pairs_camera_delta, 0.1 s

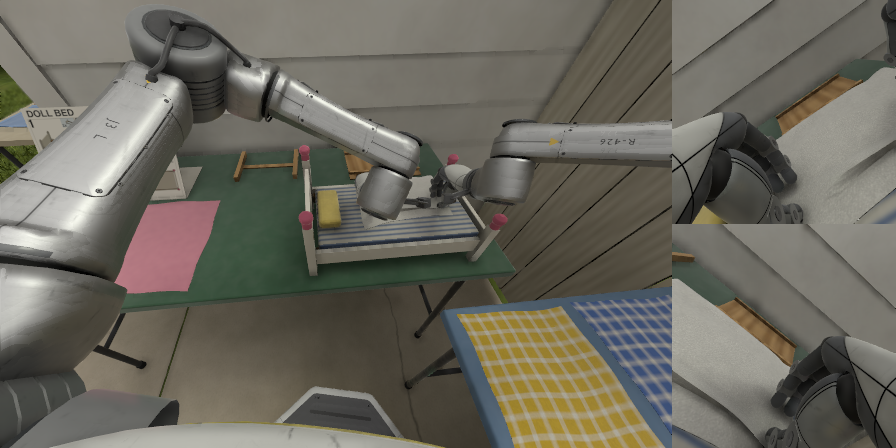R 285 -70 661, 3 48 88, -8 -87 48, 20, tips 16 33 134, 25 69 136, 7 70 135, -12 70 132. L 95 -49 642, 3 48 88, 8 88 -48, 20, tips 16 -33 134, 25 -69 135, 6 -70 136, -12 -70 132. Base. Head 6 48. Camera 568, 0 -67 -75

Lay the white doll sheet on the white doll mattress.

R: position x=+1 y=+9 z=-4 rotation rx=-0.3 ry=+0.1 rz=+0.0 grip=+11 thumb thumb_x=-2 thumb_y=-10 thumb_z=+2 middle middle_x=+0 middle_y=+0 middle_z=+0 ring ring_x=+0 ring_y=+1 ring_z=+0 | L: position x=+1 y=+8 z=-3 rotation rx=-0.2 ry=-0.1 rz=+0.1 grip=+10 thumb thumb_x=-2 thumb_y=+9 thumb_z=+2 index index_x=+0 index_y=+0 index_z=+0 middle middle_x=+0 middle_y=-1 middle_z=+0 ring ring_x=+0 ring_y=+0 ring_z=+0 | base forward=+0 left=+0 turn_left=+0.0
